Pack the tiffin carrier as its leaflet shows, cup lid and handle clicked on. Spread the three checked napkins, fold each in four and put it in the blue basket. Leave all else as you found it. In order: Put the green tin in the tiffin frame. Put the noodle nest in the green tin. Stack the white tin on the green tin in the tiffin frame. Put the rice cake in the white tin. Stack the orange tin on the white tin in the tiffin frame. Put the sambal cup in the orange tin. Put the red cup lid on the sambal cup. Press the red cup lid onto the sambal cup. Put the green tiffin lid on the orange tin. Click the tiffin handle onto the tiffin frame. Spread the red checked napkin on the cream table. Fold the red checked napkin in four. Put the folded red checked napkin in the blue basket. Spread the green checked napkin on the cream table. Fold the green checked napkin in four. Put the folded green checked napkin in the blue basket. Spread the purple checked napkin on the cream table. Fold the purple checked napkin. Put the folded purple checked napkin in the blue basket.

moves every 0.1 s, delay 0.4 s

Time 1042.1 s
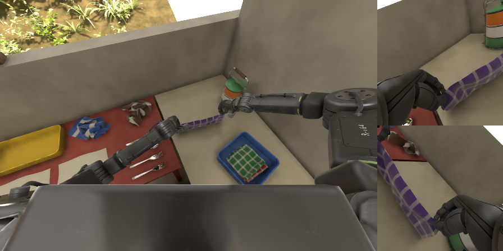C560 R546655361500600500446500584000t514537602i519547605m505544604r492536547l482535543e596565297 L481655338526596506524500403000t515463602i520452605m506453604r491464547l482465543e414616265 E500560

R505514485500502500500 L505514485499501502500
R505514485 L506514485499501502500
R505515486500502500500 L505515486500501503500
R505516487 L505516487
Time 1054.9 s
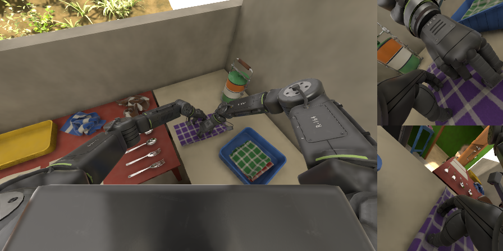C560 R519668333499600500406500466045t513511604i520569605m506569605r492534556l482533550e574568309 L511668354500600500406500466046t513490604i520432605m505432605r492466556l482467550e439597300 E500560

R501503499499499500500 L499502498501500499500
R501502499m499501500
Ri500501500 L499503499
R500503499500500500500
hold
Rm501500500 L499502499t501501500
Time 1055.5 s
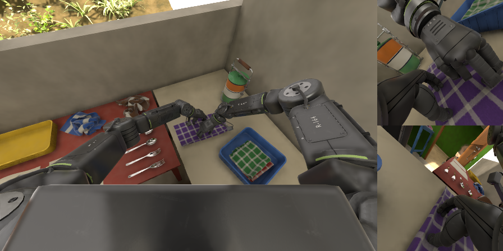C560 R519668333499600500406499466045t513511605i520569605m505568605r492534556l482533550e574568309 L511668354501600501406501466046t512490605i520432605m505431605r492466556l482467550e438597300 E500560

Rt500498500
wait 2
Lt501501499
R501502499500500500500i500499500
Rt499498500m500500501 L500502499
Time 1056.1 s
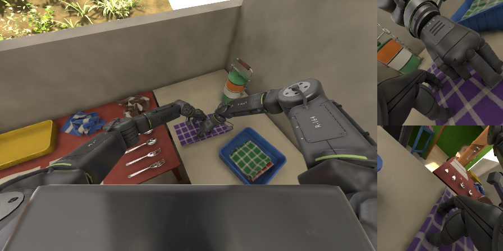C560 R519668333500600500406500466045t513511605i520569605m505569605r492534556l482533550e573568310 L511668354501600501406501466046t513490604i520431605m505431605r492466556l482467550e438597300 E500560

Lt501501500m501500500
hold
Rt500502500i500499500m500499500 L500502499499500501500t500497501i500501500m500501500
R500503499t500510499i500495500m500495499r500500499l500500499 Lt501489500i500505500m499505500r500500498l500500499
Rt501517497i499492499m500492498r500500497l501500498 Lt501482498i499508499m499508499l500500498
Rt501520497i499491499m500491498 Lt501480497i499509499m500509498r500500497l501500498
R500502499t501516497i499491499m500492499l501500498 L499502499t501483496i499509498m500509498l501500498
Ri500492500m500494500r500500498l501500498 Lt500493498i500507499m500506499r500500498l501499498
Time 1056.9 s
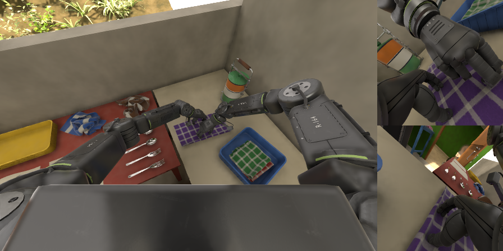C560 R519668333499600500406499466045t513510604i520568605m505569605r492534556l482533550e574568309 L511668354501600501406501466046t513490604i520432605m506432605r492466556l482467550e439597300 E500560

Rt500505499i500492499m500495500r500500498 Lt500498500m500504500r500500498
R501502499t500500501i500496500r500500498l500500498 L499501499t500503502i500502501m500501501r500500498l500500498
Rt500498501m500498500r500500498l500500498 L499502499t500504502i500501501r500500498l500500498
Rt500496502m500500501r500500498 Lt500504502r500500498
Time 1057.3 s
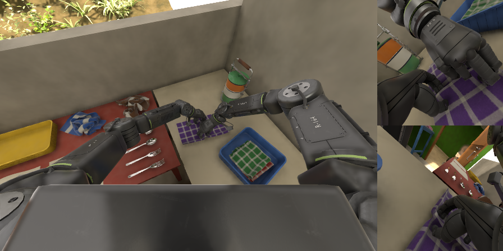C560 R519668333499600499406499466016t513530601i519559604m505558603r492534553l483533547e573568309 L511668354501600500406501466015t514469601i519441604m505442603r492466553l483467548e439597300 E500560

R500502499t500496502r500501499l500501499 Lm500500501r500499499l500499499
R500503499i501500501l500501500 Lt499503501r500499500
Rt500496501 Lt499504501r500499501l500500501
Rt499494501i501502501m500502501r500500503l500500502 Lt499506501i501499501m500498501r500500502l500500502
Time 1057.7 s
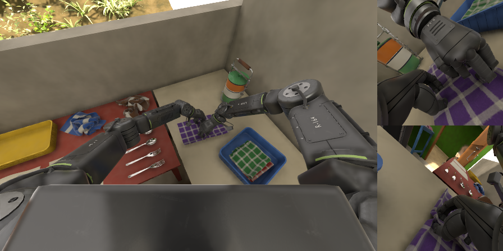C560 R519668333499600499406499466012t513530602i519555604m505555604r492533550l483533545e574568309 L511668354501600500406501466015t514471603i519444604m505444604r492466550l482467545e439597300 E500560

R501503499t499492501i500504501m500503501r500500504l500499502 Lt499508501i501498501m500497501r500501504l500500503
R501502499t499492501m500503501r500500503 L499502499i501497501r500501504l500500503
Rt499492501i501505501m500504501l500500501 Lt500507501m500497501r500501504
Rt500493501i501505501r500500502l500500501 Lt500506501i501496500m500497501r500500502
R500503499t500501500i500501500m500499500l500500503 Lt500499500i500501500m500501500l500501502
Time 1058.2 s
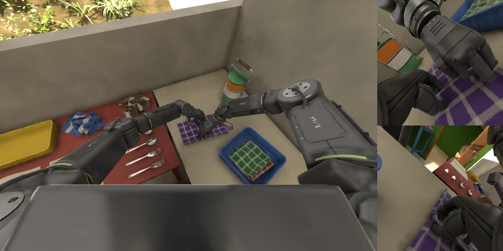C560 R519668333499600500406499466015t513527603i519554605m505556604r492534552l482533546e573568309 L511668354501600500406501466018t513474603i519444605m505444605r492466552l482466547e439597300 E500560

Rt501509498i500496499m500495499r499500500l500500502 Lt501491498i500504499m500504499r500499499l500501500
Rt502516496i499493498m500492498r500500498l500501499 Lt501484496i499508498m500507498r500500497l500500498
R500502499t502516495i499492498l501500498 Lt502484496i499508498m500507498l501500498
Rt501511497m499495498r500500498l501501498 Lt501489497l501499498
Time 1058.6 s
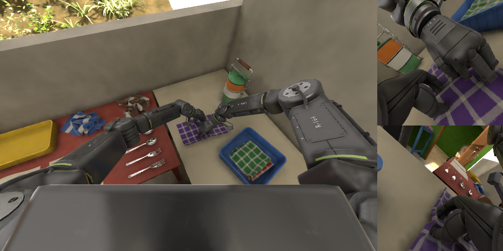C560 R519668333499600500406499466022t512522604i520556605m505558605r492534554l482533548e573568309 L511668354501600500406501466022t513477604i520443605m505443605r492466555l482466549e439597300 E500560

Ri500496500r500500498l501500498 Li499505499m500504499r500500498l501499498
R500502499t501505499m500497499r500500498 Lt500492497i499506499r500500498
Ri500496499m500496499r500500498l500500498 Lm500504499r500500498l500500498
Rt501506498i500495499m500495499r500500498l500500498 L499502499t500491497i500506499m499504499r500500498l500500498
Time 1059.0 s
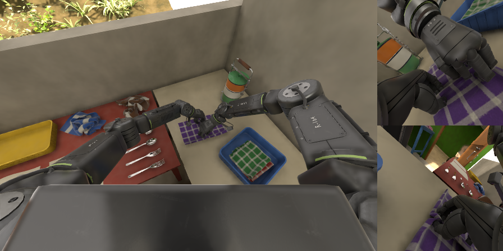C560 R519668333499600499406499466001t514536600i519550603m505551603r492534552l483533547e573568309 L511668354501600500406501466005t514466602i519448604m505449603r492466553l482466547e439597300 E500560

Rt501507498r500500498 Lm499504499r500500498
R501502499i499495499r500500498l500501499 Lt500491497i500505499m500505499r500500498l500500498
Rt501508497i499495499m500495498r500501498l500501499 Lr500499498
Rt501509497i499494499 Lt501490497l500499499
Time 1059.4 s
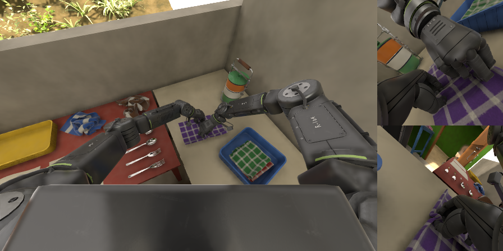C560 R519668333499600500406499466001t514536601i519549604m505550603r492534550l482534545e573568309 L511668354501600500406501466002t514465602i519451603m505451603r492466550l482466545e439597300 E500560

Rl500501499 Li499505499m499505498
Rm500494498r499501499 Lt500489496r499499499
Rt501510496i499494498 Li499506499m499506498
Ri499493498 Li499506498r499499499
Rt501511496m499494498r500501500
Lt501488495i499507497m500507497r500499500
hold
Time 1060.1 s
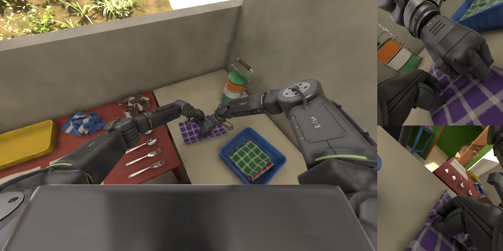C560 R519668333499600500406499466000t513535602i519548605m505548604r491536547l482535543e574568310 L511668354501600500406501466000t514465603i519452604m504452604r491464547l482465543e439597300 E500560

hold
R501499500m500493497 L499499499
R501496500 L499495499
R501492499t501512495e504496500 L500491500m500506497
R500488498i499492497e507495499 L500487499
R499485497e507493499 L499484498
R498483497e507492499 L497482497
R497482498e505491500 L497482498
